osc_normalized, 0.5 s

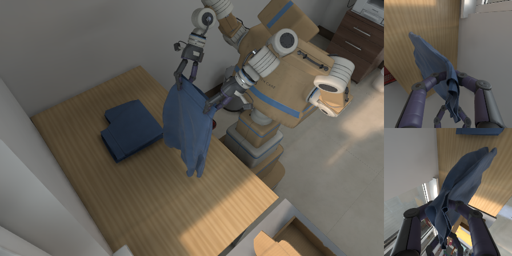R 522 -69 482, 56 27 -79, -82 0 -58, 0, tips 0 -16 144, 0 0 140. L 521 68 481, 55 -28 -79, 82 0 57, 1, tips 0 14 144, 0 -4 140. Base. Camera 951 457 1157, -41 -44 -80, -77 63 4

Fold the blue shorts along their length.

[0.000, 0.000, 0.000, 0.000, 0.000, 0.000, 1.00, 0.000, 0.000, 0.000, 0.000, 0.000, 0.000, 0.003, 0.002, -0.002, 0.000, 0.000, 0.000, 1.00, 0.000, 0.000, 0.000, 0.000, 0.000, 0.000, 0.000, 0.000, 0.000]
